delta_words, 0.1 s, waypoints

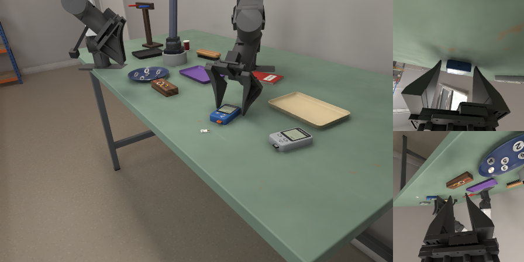R -240 220 825, 68 73 4, -4 -1 100, 30. L 74 313 649, -40 74 -54, 81 0 -59, 72. Camera 326, -3 50 86, 100 5 0

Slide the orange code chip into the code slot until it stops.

R right 0 tipaway 0 L right 1 up 9 away 2 tipaway 0
